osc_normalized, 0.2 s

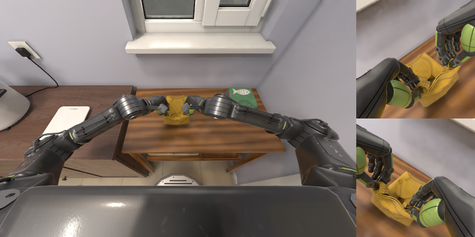R 432 -41 118, 4 28 -96, 98 19 9, 0, tips 16 42 122, 21 56 124, 4 58 124, -12 54 122, -28 56 109. L 431 60 116, 2 -28 -96, -97 23 -9, 2, tips 16 -40 123, 21 -57 125, 4 -57 125, -12 -53 122, -28 -56 109. Base. Head 0 57. Camera 92 0 596, 54 0 -84, 0 -100 0

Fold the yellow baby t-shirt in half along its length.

[0.002, 0.000, -0.001, 0.000, 0.000, 0.000, 1.00, 0.000, 0.000, 0.000, 0.000, 0.000, 0.000, 0.000, 0.000, 0.000, 0.000, 0.000, 0.000, 0.000, 0.000, 0.000, 0.000, 0.000, 0.000, 0.000, 0.000, 0.000, 1.00, 0.000, 0.000, 0.000, 0.000, 0.000, 0.000, 0.000, 0.000, 0.000, 0.000, 0.000, 0.000, 0.000, 0.000, 0.000, 0.000, 0.000, 0.000, 0.000, 0.000]
